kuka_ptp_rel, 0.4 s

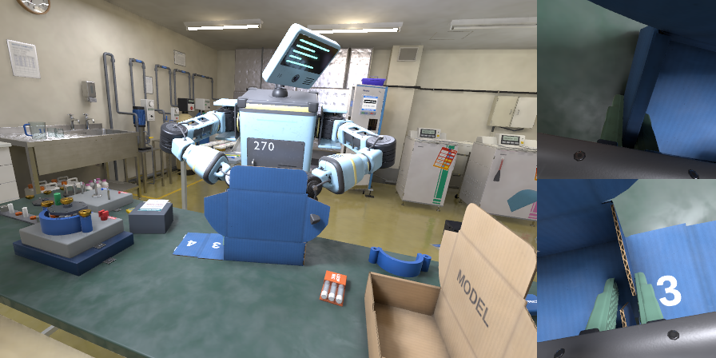R joints 95 24 -108 98 43 -62 85, 537 -77 24, 52 6 -85, 13 -99 0, 22. L joints 96 30 -103 88 82 -73 67, 498 149 24, 1 0 -100, 11 -99 0, 9. Torso joints 487. Base. Camera 1256 126 449, -96 -12 -27, -14 99 6

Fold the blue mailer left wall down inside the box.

R: PTP_REL {A1 8.64, A2 9.84, A3 5.78, A4 9.88, A5 21.73, A6 -1.19, A7 -10.62}
R: GRIP(12.6)
L: PTP_REL {A1 -0.09, A2 -0.06, A3 -0.02, A4 -0.11, A5 0.01, A6 0.03, A7 -0.05}
L: GRIP(0.0)
